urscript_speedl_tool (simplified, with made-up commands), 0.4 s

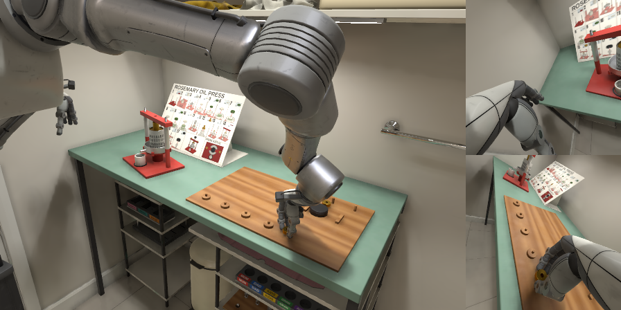R 163 492 681, -1 100 0, -14 0 99, 18, tips 15 31 134, 26 66 135, 7 67 135, -11 43 66. L -569 338 1029, 0 100 0, 17 0 -99, 104, tips 9 10 133, 25 -112 135, 6 -113 135, -11 -113 131. Base. Camera 1370, 1 38 92, 100 -3 0

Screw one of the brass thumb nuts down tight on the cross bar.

right: speedl(in_tool([0.115, 0.091, -0.098, 0.01, 0.00, -0.34]), a=5)
right: rq_move(246)
right: set_thumb([0.000, 0.000, 0.000])
right: set_index([0.000, 0.000, 0.000])
right: set_middle([0.000, 0.000, 0.000])
right: set_ring([0.000, 0.003, -0.011])
left: speedl(in_tool([0.000, 0.000, 0.000, 0.00, 0.00, 0.00]), a=5)
left: rq_move(0)
left: set_thumb([0.000, 0.000, 0.000])
left: set_index([0.000, 0.000, 0.000])
left: set_middle([0.000, 0.000, 0.000])
left: set_ring([0.000, 0.000, 0.000])
set_base([0.000, 0.000, 0.000])
